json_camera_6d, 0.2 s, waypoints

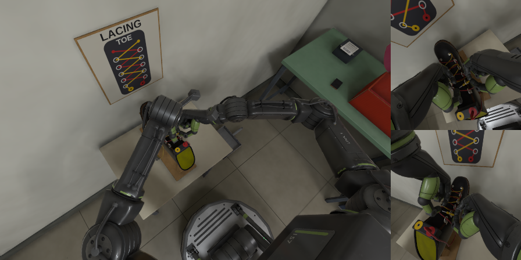R -59 16 693, -53 74 42, -70 -66 29, 0, tips 18 43 107, 19 53 108, 7 44 67, -10 42 59, -22 41 54. L -87 27 660, 20 65 73, 65 47 -59, 5, tips 17 -32 106, 18 -62 108, 6 -43 74, -10 -40 66, -21 -39 60. Base. Camera 800, 11 -42 -90
{"right": {"position": [-0.059, 0.016, 0.693], "rotation": [-0.489, 0.143, -0.861, -0.696, -0.658, 0.286], "gripper": 0.000, "thumb": [0.018, 0.043, 0.107], "index": [0.019, 0.053, 0.108], "middle": [0.007, 0.044, 0.067], "ring": [-0.010, 0.042, 0.059], "little": [-0.022, 0.041, 0.054]}, "left": {"position": [-0.087, 0.027, 0.660], "rotation": [0.730, -0.597, 0.331, 0.653, 0.469, -0.595], "gripper": 0.005, "thumb": [0.017, -0.032, 0.106], "index": [0.018, -0.062, 0.108], "middle": [0.006, -0.043, 0.074], "ring": [-0.010, -0.040, 0.066], "little": [-0.021, -0.039, 0.060]}, "base": [0.000, 0.000, 0.000]}

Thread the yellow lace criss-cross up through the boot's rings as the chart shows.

{"right": {"position": [-0.058, 0.016, 0.693], "rotation": [-0.488, 0.143, -0.861, -0.697, -0.658, 0.286], "gripper": 0.000, "thumb": [0.018, 0.046, 0.105], "index": [0.020, 0.049, 0.105], "middle": [0.006, 0.044, 0.067], "ring": [-0.011, 0.042, 0.059], "little": [-0.022, 0.041, 0.053]}, "left": {"position": [-0.081, 0.027, 0.663], "rotation": [0.681, -0.566, 0.464, 0.723, 0.420, -0.549], "gripper": 0.006, "thumb": [0.018, -0.032, 0.106], "index": [0.018, -0.062, 0.108], "middle": [0.006, -0.043, 0.075], "ring": [-0.010, -0.040, 0.065], "little": [-0.021, -0.040, 0.059]}, "base": [0.000, 0.000, 0.000]}
